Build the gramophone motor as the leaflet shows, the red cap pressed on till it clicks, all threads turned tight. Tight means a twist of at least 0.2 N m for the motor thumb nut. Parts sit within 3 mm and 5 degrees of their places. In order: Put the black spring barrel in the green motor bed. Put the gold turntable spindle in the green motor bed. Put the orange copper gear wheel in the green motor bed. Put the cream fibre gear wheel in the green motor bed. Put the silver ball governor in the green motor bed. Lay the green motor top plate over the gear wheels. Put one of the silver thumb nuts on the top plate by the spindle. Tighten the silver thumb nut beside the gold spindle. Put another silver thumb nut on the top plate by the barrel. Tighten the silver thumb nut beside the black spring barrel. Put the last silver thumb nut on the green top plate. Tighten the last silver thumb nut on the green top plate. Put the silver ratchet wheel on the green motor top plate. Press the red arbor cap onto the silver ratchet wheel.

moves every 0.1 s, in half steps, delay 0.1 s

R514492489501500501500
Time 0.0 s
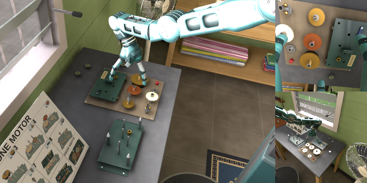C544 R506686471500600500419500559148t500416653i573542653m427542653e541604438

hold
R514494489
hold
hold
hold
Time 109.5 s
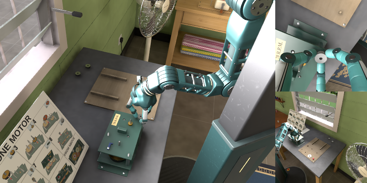C544 R520694417501600500591499458022t500480652i516509652m483510652e600653432

R500500500500608500500t500513494i485492492
R500500500500590500500t500508497i491495496m510494496
R503498501502550499500t500501500i498499500m501499500
R503498501500498500500t500499500i501500500m499501500
R503500501499444498500t500498500i501501500m499501500
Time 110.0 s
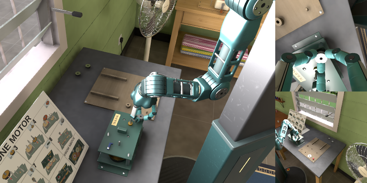C544 R520694417500600500531500405021t500481652i516509652m484509652e588654427

R503500501499406498500t500498499i501501499m498501499
R503502501500394500500t500497500i502501499m497502500
R503502501499392503500t500497500i502501499
R504502501499392503500i502501500
R503502501499410503500t500504500i498499501m503498500
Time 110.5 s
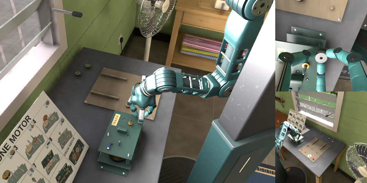C544 R520694417501600500589499454027t500478652i518511651m481511652e599654431

R501504502499450503500
R503504501499502503500
R504504501498556501500t500503499i496497498m504498498
R504504501500592500500t500508496i489493494m511494494
R503504501500606500500t500513494i485491491m515491492
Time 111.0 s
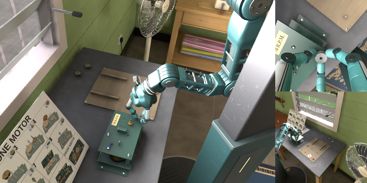C544 R520694417500600500594500467022t500481652i517510652m483510652e600653432

R503502501500608500500t500513493i484491491m516491491
R503500501500608500500t500514493i483490490m517490490
R503500501500590500500t500508496i490494495m510494495
R503498501500550500500t500501499i498499499m502499499
R503498501502498499500t500499500i501500500m499500500
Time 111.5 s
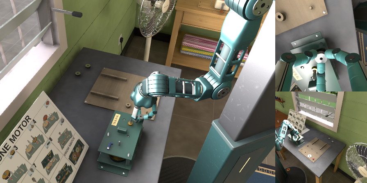C544 R520694417500600500537500407019t500482651i515509651m484509651e589654428

R503500501499444498500t500498500i501501500m499501500
R503500501499406498500t500498500i501501500m498501500
R504502501500394500500t500497500i502501500m498501500
R504502501501392502500t500498500i501501499m498501500
R503502501499392503500t500498500i502501500
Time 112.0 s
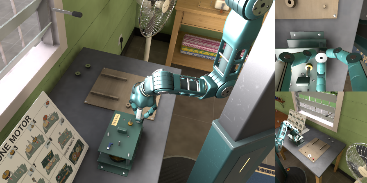C544 R520694417501600500578499437025t500479652i518510652m482510651e596654431

R503502501499410503500t500503501i497499501m502499501
R503504501499450503500t500503501i498499501
R503504501498500501500t500503501i497498501
R503504501498556501500t500502499i497498499m502499499
R503504501500594500500t500507497i491495496m508495496
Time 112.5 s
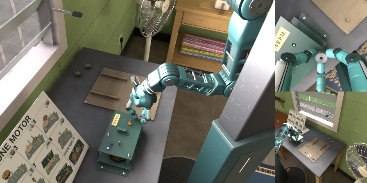C544 R520694417500600500600500490023t500480653i517510653m483510652e603653431

R503502501500606500500t500512494i486492492m514492492
R502502499500608500500i485491492m515491492
R502502499500608500500t500511495i486492492
R502500499500590500500t500506497i492495496m509495496
R503498501502550499500t500501500i499499500m501499500
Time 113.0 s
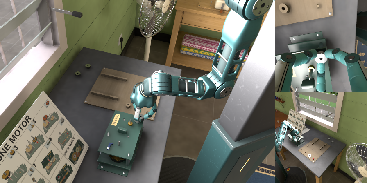C544 R520694417500600500551500414019t500482652i515509652m484509651e591654429

Rt500499500i501500500m499501500
Rt500498500i501501500m498501500
Rt500498499i501501499
Rt500497500i502501500m498501500
Ri502501500m498501500
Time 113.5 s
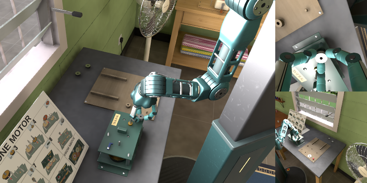C544 R520694417500600501530500405024t500480652i517510652m482510652e587654427

R502502499500484500500i502501500
R502502499498442501500t500498500i502501500
R504504501498406501500i502501500m499501500
R505502503500394500500
R505502503501392502500
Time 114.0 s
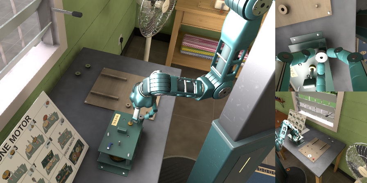C544 R519694417501600500564499423030t500476652i520512652m480512652e593654430

R503502501499392503500
R501502502499410503500t500503500i497498500m503498500
R501502502499450503500
R503504501499502503500t500503500i496498500m504498500
R505504503500556500500t500503500i497498500m503498500
